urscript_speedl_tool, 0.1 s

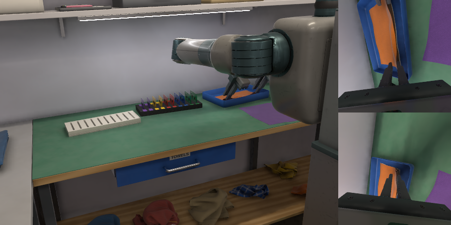R 454 486 1660, -27 82 50, 39 57 -72, 16. L 279 487 1565, -27 82 51, 38 58 -72, 16. Base. Camera 534, -1 34 94, 100 4 0

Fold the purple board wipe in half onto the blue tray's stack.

speedl(in_tool([0.001, 0.000, -0.108, 0.00, 0.00, 0.00]), a=5) # right
rq_move(223) # right
speedl(in_tool([-0.003, -0.005, -0.107, 0.00, 0.00, 0.00]), a=5) # left
rq_move(223) # left
set_base([0.000, 0.000, 0.00])
